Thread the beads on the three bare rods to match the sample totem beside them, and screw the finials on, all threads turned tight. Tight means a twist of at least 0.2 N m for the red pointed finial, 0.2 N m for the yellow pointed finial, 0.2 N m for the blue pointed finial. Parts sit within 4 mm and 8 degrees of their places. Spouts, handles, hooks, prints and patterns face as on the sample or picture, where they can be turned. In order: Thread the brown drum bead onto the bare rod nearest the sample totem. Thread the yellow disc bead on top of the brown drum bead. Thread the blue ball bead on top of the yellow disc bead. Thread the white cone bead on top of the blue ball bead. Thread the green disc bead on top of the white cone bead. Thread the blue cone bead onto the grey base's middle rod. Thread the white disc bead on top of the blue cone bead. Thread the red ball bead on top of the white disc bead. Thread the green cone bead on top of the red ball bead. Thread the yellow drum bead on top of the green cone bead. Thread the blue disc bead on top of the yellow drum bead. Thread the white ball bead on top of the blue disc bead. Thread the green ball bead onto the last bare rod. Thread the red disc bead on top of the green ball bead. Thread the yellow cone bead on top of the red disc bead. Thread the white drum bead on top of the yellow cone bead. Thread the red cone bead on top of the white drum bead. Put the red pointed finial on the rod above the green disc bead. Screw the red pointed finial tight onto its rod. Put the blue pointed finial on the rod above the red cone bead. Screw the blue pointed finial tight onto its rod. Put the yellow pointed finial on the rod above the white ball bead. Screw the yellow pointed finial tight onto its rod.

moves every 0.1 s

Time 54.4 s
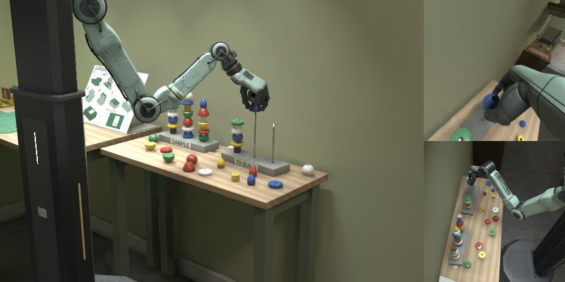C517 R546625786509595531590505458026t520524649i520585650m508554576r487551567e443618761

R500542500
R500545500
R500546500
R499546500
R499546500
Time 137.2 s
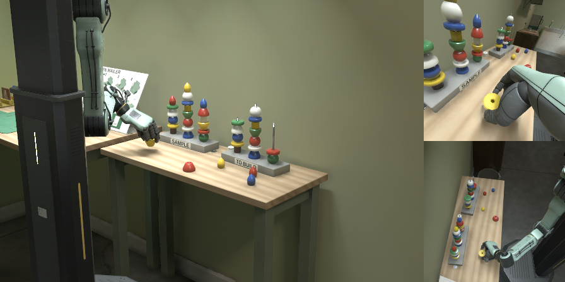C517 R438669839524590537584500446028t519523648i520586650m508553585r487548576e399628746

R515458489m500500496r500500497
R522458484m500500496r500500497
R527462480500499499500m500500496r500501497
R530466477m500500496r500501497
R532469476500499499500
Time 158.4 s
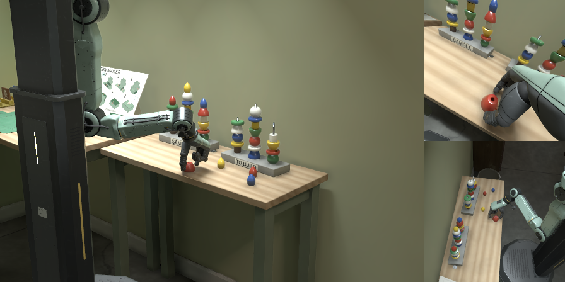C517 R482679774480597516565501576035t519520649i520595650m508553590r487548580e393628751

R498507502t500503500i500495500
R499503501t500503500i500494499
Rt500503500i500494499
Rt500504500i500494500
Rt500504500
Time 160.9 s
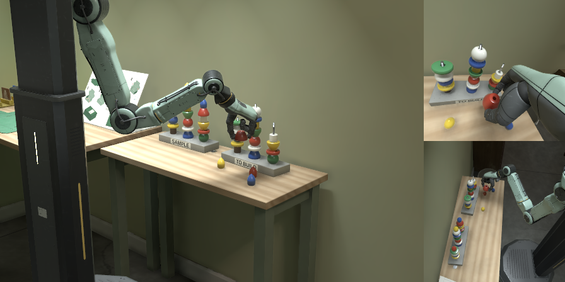C517 R534643760496596526599501513026t520524648i520586650m508554576r487551567e427625746

R544478492499517499500
R544477493500517500500
R543476496500515500500
R541475499499513499500
R531477504499509499500
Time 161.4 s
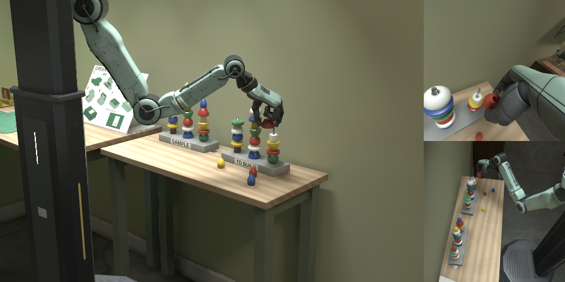C517 R558631758503597526599501485026t520524648i520586650m508554576r487551567e447616747

R519481508499505499500
R508489505
hold
R500499500
hold
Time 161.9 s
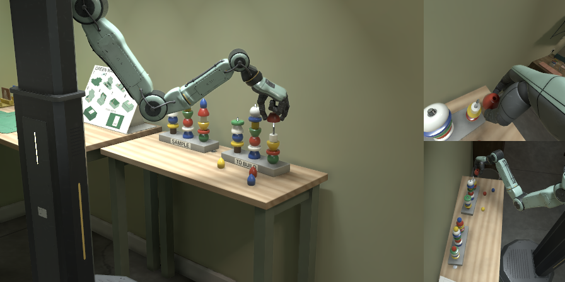C517 R561627760505597525598500482026t520524648i520586650m508554576r487551567e452613748

R500500501
R501500507
R502500514500500501500
R502501518
R502502519500500501500
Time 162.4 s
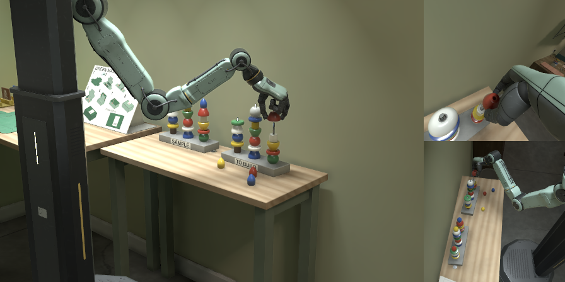C517 R562628766504597525598501482026t520524648i520586650m508554576r487551567e453613750

R502504513
R501504507
R500505503
R500506501
R500507500
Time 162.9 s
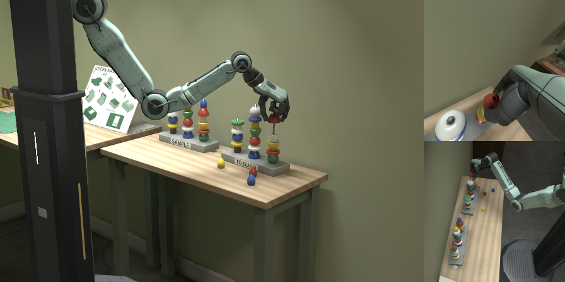C517 R563631769503597525598502482026t520524648i520586650m508554576r487551567e453613752

R500508500
R500513500
R500518500t500519496
R499521500
R499519500
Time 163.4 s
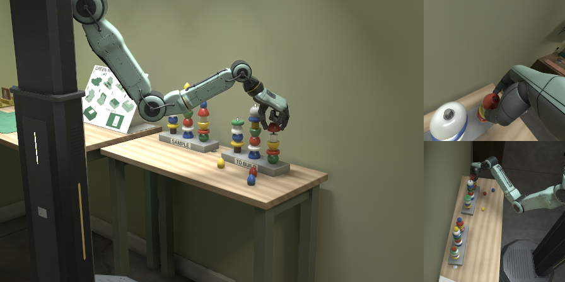C517 R563640769503597525598502482026t519524648i520586650m508554576r487551567e450615752

R500512500
R500503500500500500500
hold
hold
R500499500500499500500t501515497i502486497
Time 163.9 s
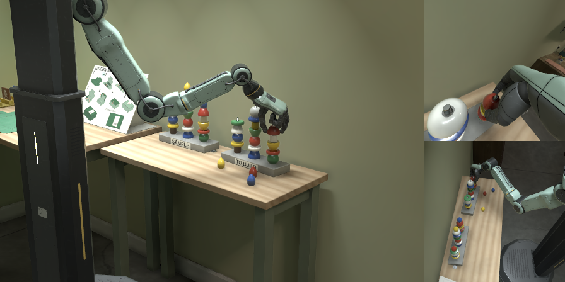C517 R563642769503597525598502482026t519524648i520586650m508554576r487551567e449615752

R500499500500498500500t500505499i501495499
R500499499500497500500t500499500i500501500
R500500499500497500500
R500500500500498500500t500499500
R500499499500498500500i500501500
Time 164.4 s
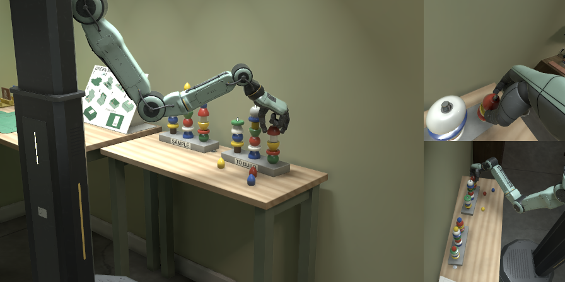C517 R563642769502597525599502487030t518522648i519588650m508554576r487551567e450615751

R498497491t500497500i500503500
R496495482t500494500i500507500m500499504r500499503
R495495478t501494500i500507500m500499508r500497507
R493497477499500500500i500505500m500498509r500498509
R487509482496500501500m500500507
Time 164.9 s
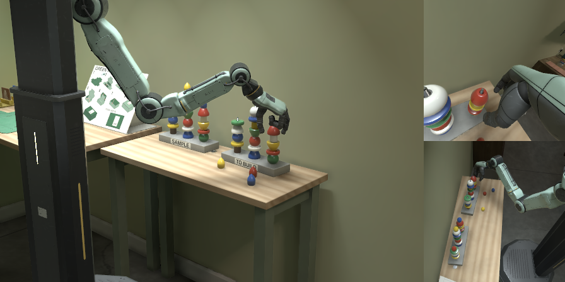C517 R560640758502597524599501488038t519516648i519596650m508552585r487549575e449616748

R481521487494500501500m500500505r500500505
R476531492491501500500
R474537496489501500500m500500502
R475540499488501501500r500500501
R478539499489501501500
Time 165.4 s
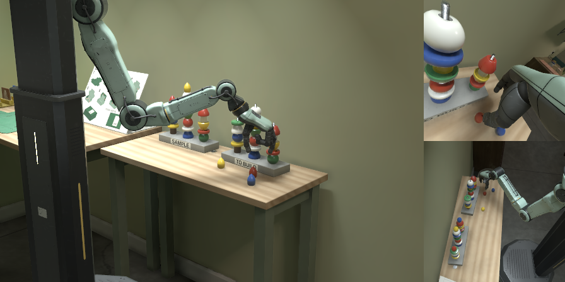C517 R547659755501600506599500486039t519515648i519596650m508552589r487549579e434622750

R483532501493500501500m500500501
R489524501496500500500
R495513500498500500500
hold
hold
hold
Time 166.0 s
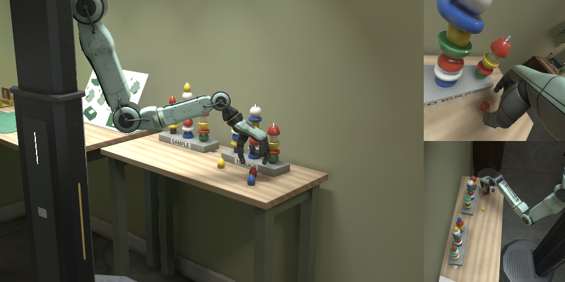C517 R543668754500600500599500486039t519515648i519596650m508552590r487549579e427624751

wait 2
Re499497500
R500501500e499493500
Re498489500
Re498487500
Re498485500
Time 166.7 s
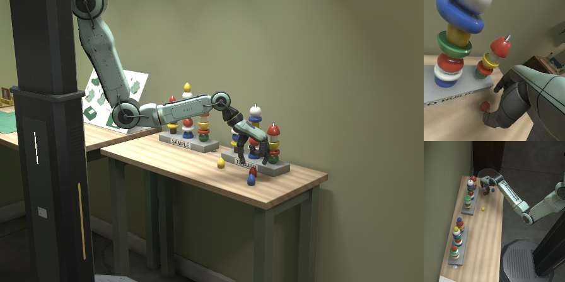C517 R543668754500600500599500486039t519515648i519596650m508552590r487549579e427620751

Re498483500
Re498481500
Re498480500
Re499480500
Re499480500
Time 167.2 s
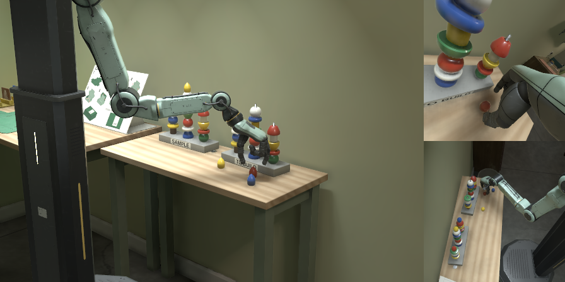C517 R543668754500600500599500486039t519515648i519596650m508552590r487549579e426610751

Re500481500
R500499500e500483500
Re500486500
Re500489500
hold
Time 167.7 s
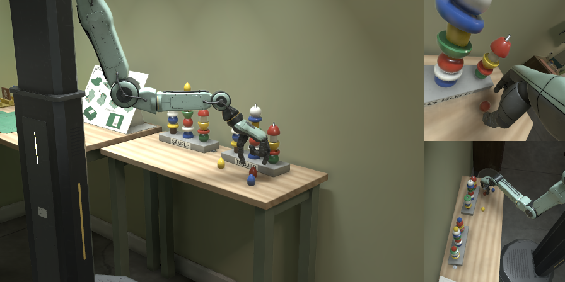C517 R543668754500600500599500486039t519515648i519596650m508552590r487549579e427601751

Re500495500
hold
hold
hold
hold
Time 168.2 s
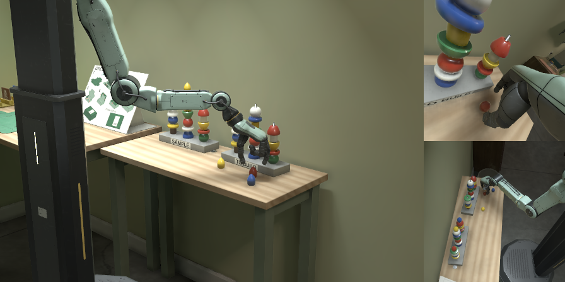C517 R543668754500600500599500486039t519515648i519596650m508552590r487549579e427600751

R499507500t500503500i500497500
R499514500t500505500i500495500
R500519500t500505500
R500520500t500504500i500495500
R499517500t500504500i500496500
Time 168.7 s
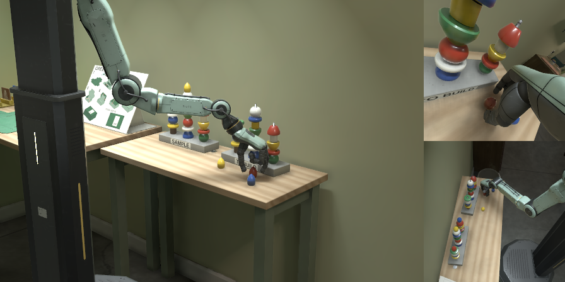C517 R542677754500600500599500486031t519521648i520590650m508552590r487549579e428599751

R500511500i500496500
R500506500t500503500i500496500
R500503500t500503500i500496500
Rt500504500i500496500
Rt500504500i500496500
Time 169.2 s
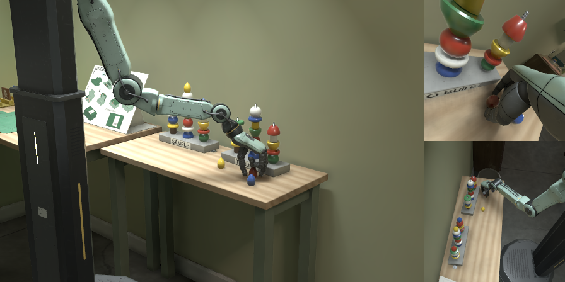C517 R542679754500600500599500486023t520526648i520585650m508552590r487549579e429599751

Rt500504500i500496500
Rt500504500i500496500
Rt500504500i500496500
Rt500504500i501496500
Rt500504500i501496500
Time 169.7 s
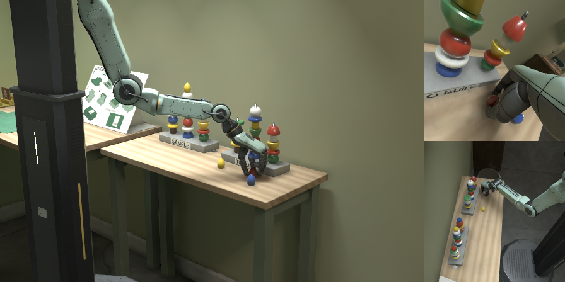C517 R542679754500600500599500486015t520531649i521579650m508552590r487549579e429599751

Rt500504500i501496500
R500498500t500502500i500498500
R496492498500498500500t501508498i501492498m500500497r500500498
R492484497500495500500t501515496i501485495m500499496r500500496
R489479499500490500500t501517495i502483494
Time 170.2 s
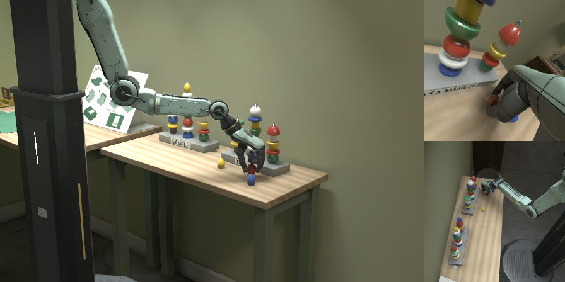C517 R540674754500600500600500491011t519534648i521577650m508552587r487549576e426600750

R487478501500485500500t501517495i502483495m500500496r500500497
R487478503500483500500t502517495m500500496r500500497
R487480506500482500500m500500496r500500497
R487482508500482501500i503483495m500500496r500501497
R488483508500482501500m500500496r500501497
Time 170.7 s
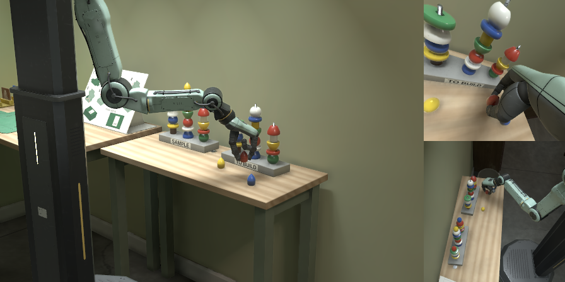C517 R533663756500600499597500524011t519534648i521577650m508552581r487549572e419602749

R489484509500481500500
R489486510501481500500m500501497r500501497
R489487510501482501500
R490487510500482501500
R491488511500482501500t503516496m500501498r500501498
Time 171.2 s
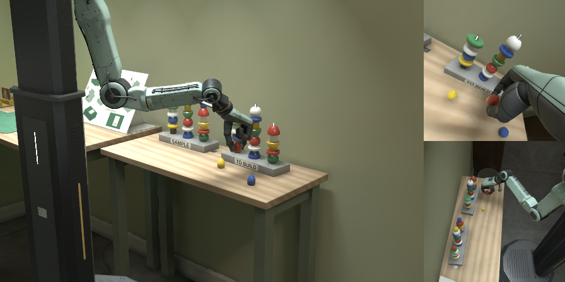C517 R527656762501600499583500556011t519534648i521577650m508553577r487551568e418602748

R492488512500482501500
R492488512501482501500
R493488512501482501500
R493489512500482501500
R494489512500482501500
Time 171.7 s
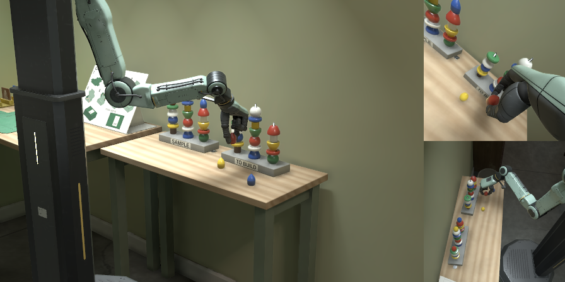C517 R523649769500600499559500581012t520534648i521577650m508554575r487551567e423601748

R495489513500482500500
R495489514501482500500
R495490514501481501500
R496490514500482501500
R497490514500482501500
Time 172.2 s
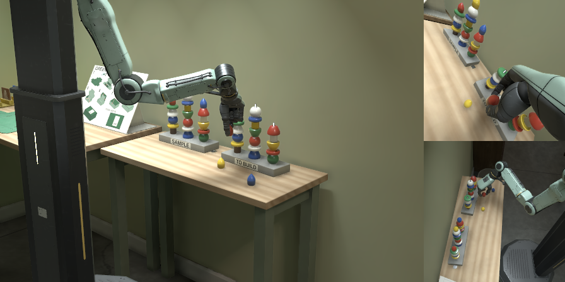C517 R520643776501600500527500596012t520534648i521577650m508554575r487551567e431599748

R497490515500482501500
R498490515500482500500
R499490515500482500500
R500490516500482501500
R501490517500482501500
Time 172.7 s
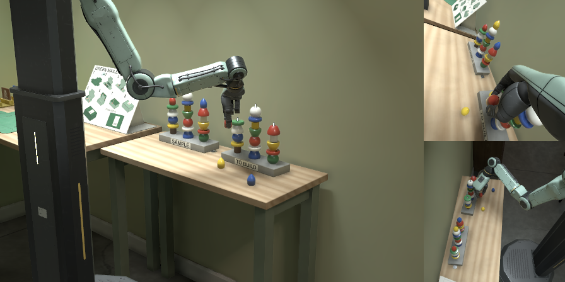C517 R519638785500600499492501600012t520534648i521577650m508554575r487551567e441595751

R502490518501482501500
R503490517501483501500
R505490518500483500500
R507490518500482500500
R509491519500482500500
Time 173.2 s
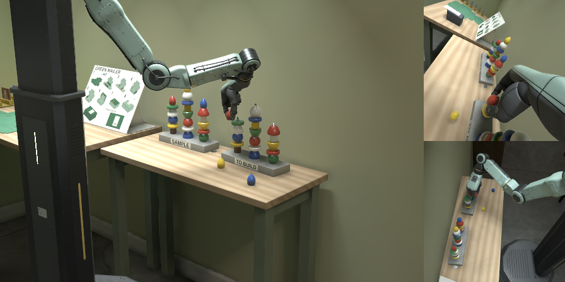C517 R522633795500600500459500591012t520534648i521577650m508554575r487551567e454587757

R511491520500482500500
R513491520500482500500
R515491520500483500500
R515491519500488500500
R514492516500493500500
